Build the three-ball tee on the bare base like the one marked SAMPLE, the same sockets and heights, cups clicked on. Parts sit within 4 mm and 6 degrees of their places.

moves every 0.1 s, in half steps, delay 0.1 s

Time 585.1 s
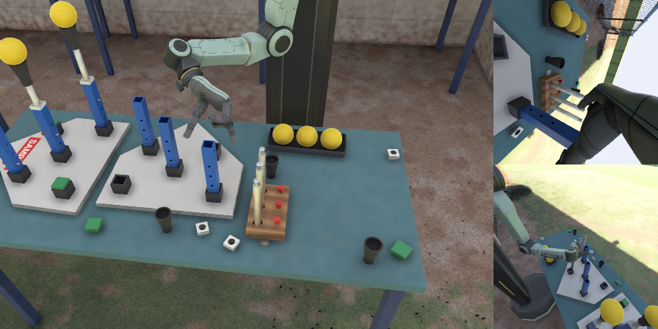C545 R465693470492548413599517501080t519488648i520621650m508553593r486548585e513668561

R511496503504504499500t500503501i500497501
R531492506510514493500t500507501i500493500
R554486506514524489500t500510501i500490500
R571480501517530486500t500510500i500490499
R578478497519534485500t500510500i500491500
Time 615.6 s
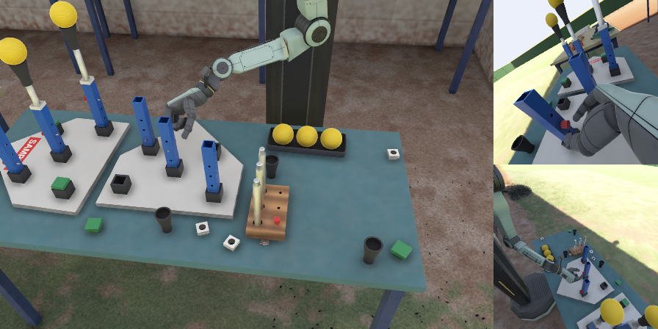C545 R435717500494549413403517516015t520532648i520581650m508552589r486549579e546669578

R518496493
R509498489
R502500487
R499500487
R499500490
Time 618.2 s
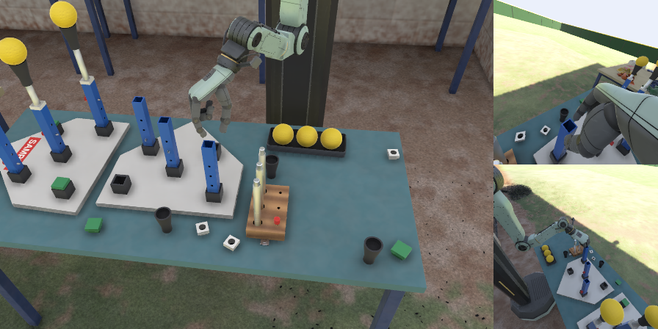C545 R470681460506595468408493462019t520529648i520583650m508552589r486549579e527670564

R582508401527472519500
R586514402528474520500
R587518406528476520500
R587526415528478520500
R584534423528480520500
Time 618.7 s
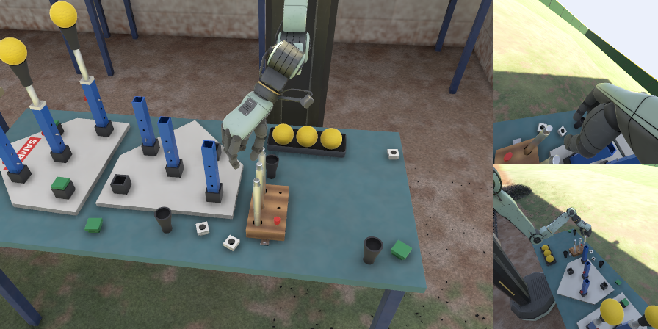C545 R492685434491599496422490439019t520529648i520583650m508552589r486549579e527665540

R574550442528482520500
R561568463527486519500
R553582477525486517500
R543588489524488516500
R535592499521490516500
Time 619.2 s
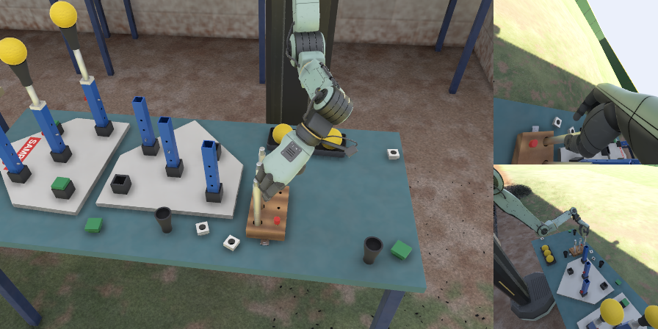C545 R509702423471594520433495426019t520529648i520583650m508552589r486549579e535658523

R527590505518490513500
R518584510515492510500
R507566510508494506500
R496550510
R494528506
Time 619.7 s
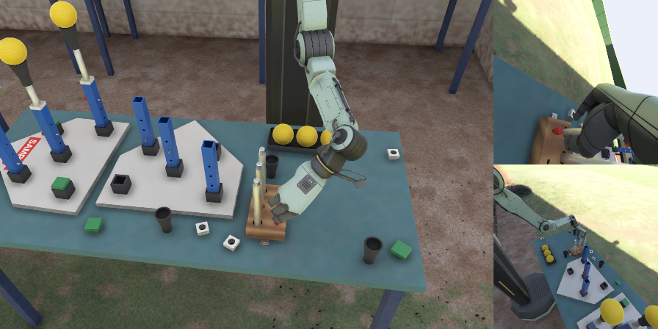C545 R514723425460586531439500421019t520529648i520583650m508552589r486549579e540654517

hold
R500500500500500500500
R500500500
hold
hold
R496510501
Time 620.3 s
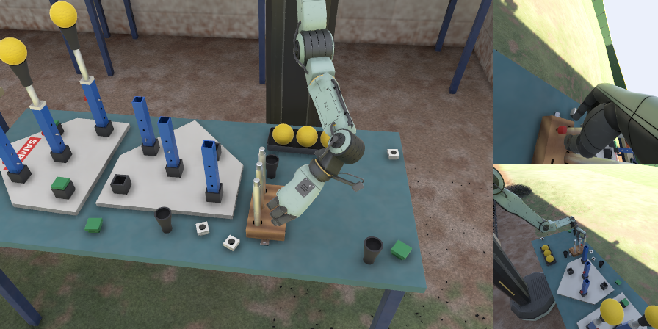C545 R513726425460586531439500421019t520529648i520583650m508552589r486549579e539654517

R493524504
R493530504
R493530504
R494524506
R496518504
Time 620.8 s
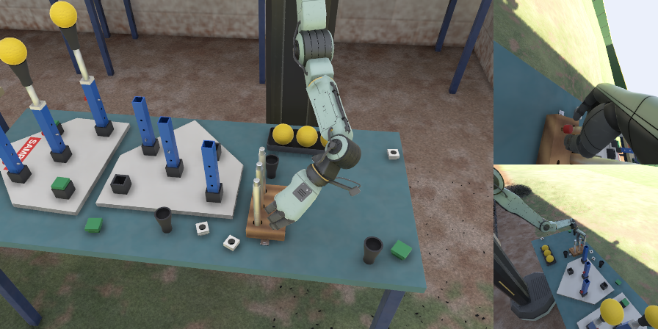C545 R512732426460586531439500421019t520529648i520583650m508552589r486549579e539653516

R497512503
hold
R500502500501500499500
R500500500
Ri500499500
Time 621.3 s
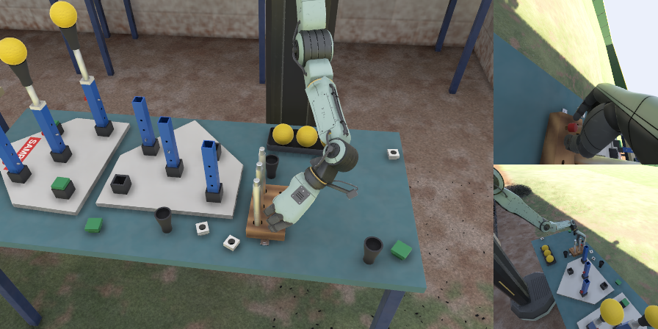C545 R511735427460587531439500421019t520529648i520583650m508552589r486549579e539653516

Rt500504500i500496500
Ri500495500
Ri500495500
Rt499503500i500495500
Rt499503500i500495500
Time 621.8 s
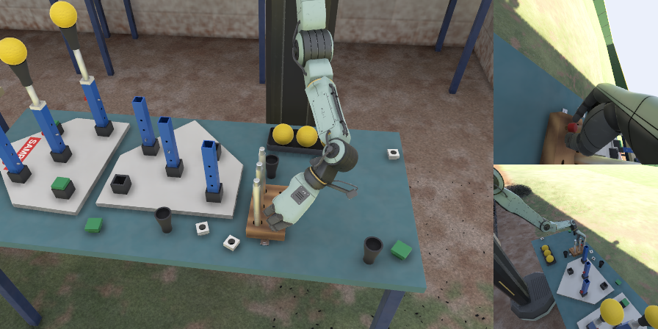C545 R511735427461587531439501421013t520533648i520578650m508552589r486549579e539653515

Rt500503500i501495500
Rt500503500i501495500
Rt500503500i501495500
Rt500503500i500495500
Rt500501500i500498499
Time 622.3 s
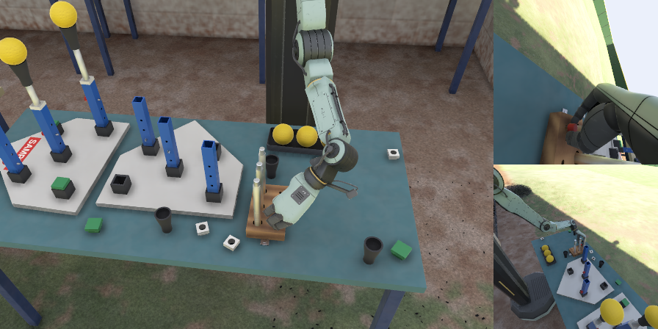C545 R511735427461587531439501421006t519537648i522571651m508552589r486549579e539653515

Rt501505499i501494498m500500499r500500499
Rt501510497i502490496m500500496r500500496
Rt501512496i502488496
Rt501513496i502488496m500500496r500500496
Rt501512497m500500496r500500497
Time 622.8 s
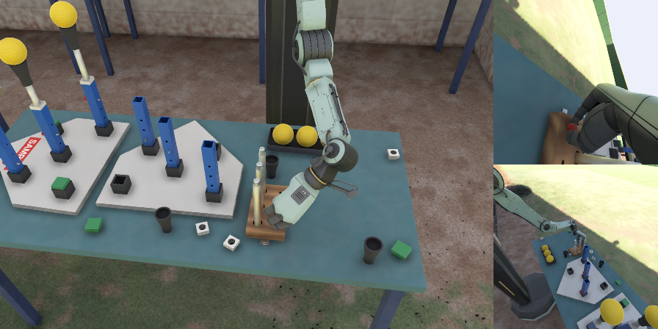C545 R511735427461587531439501421004t520538648i522570650m508552586r486549576e539653515

Rm500500496r500500497
Rm500500496r500501497
hold
Rm500500496r500501497
R500482500
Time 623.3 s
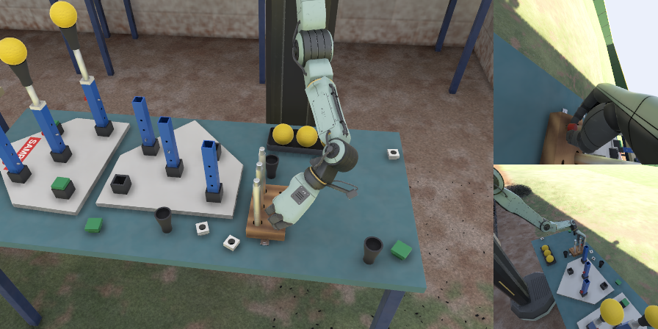C545 R511735427461587531439501421004t519538648i522570650m508553580r486550571e539653515

R500458500m500501497r500501497
R503442500
R507436502499502499500
R511426503497506491500
R516412504495508486500
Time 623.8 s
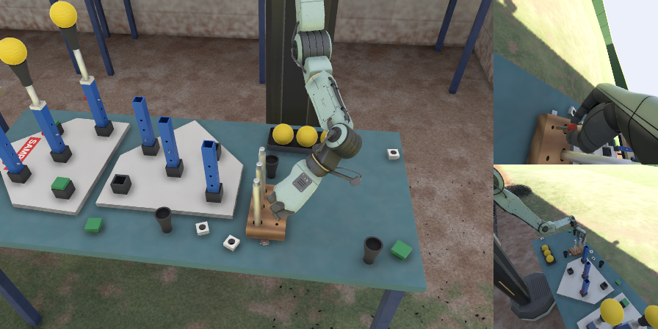C545 R512721427462587530438500421004t519538648i522570650m508554577r486551568e538656520

R513406510493512482500
R495408521493516479500
R481408527490518476500
R461408538489522472500
R444410546486528469500
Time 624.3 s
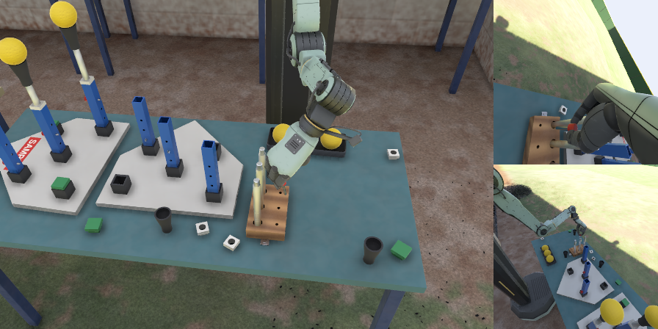C545 R513696432485596525429507430004t519538648i522570650m508554577r486551568e535659524

R432422550483534466500
R424436551482538462500
R424458551481540463500
R427478554481542466500
R434496559482544467500
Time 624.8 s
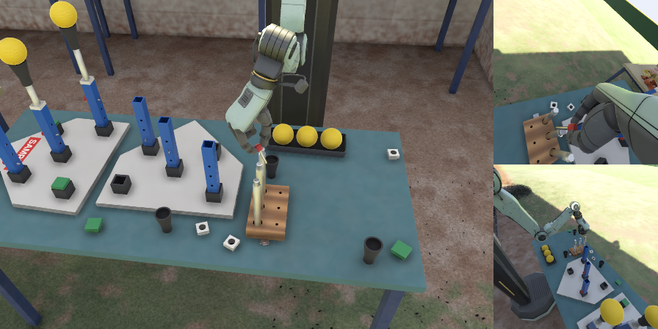C545 R496679445523597505414523454004t519538648i522570650m508554577r486551568e523661530

R440504561483544469500t503512497m500500499r500501499
R447510563482544470500
R455512566482546470500
R460518567481546471500
R464524566479544473500
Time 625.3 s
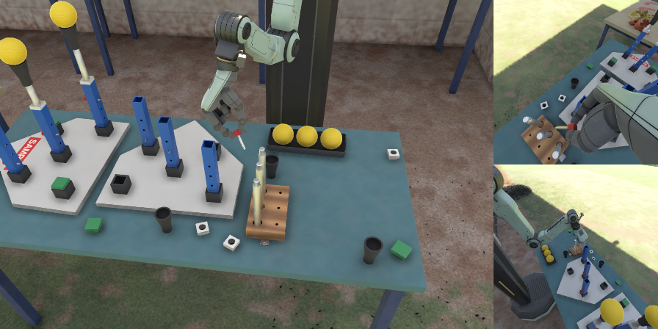C545 R482680461546584473411544486004t520538648i522570650m508554576r486552567e518666546

R468536565476542473500
R470546560475542474500
R471556559472542477500
R472566558469542477500
R474572551468540478500
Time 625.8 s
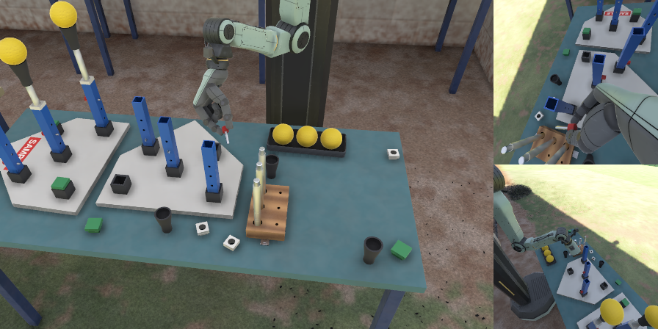C545 R473692477546560435424564506004t520538648i522570650m508554576r486552567e528670569

R475574541468540484500
R478566524472534488500
R483554503479526490500
R487532481487516496500
R492512469
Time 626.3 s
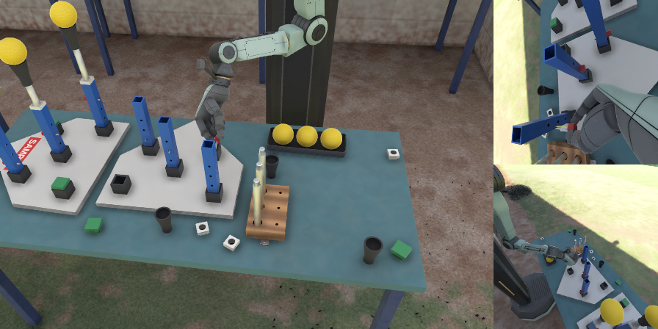C545 R466707482529534411437577509004t520538648i522570650m508554576r486552567e543670580

R496500473
hold
hold
hold
R500500500
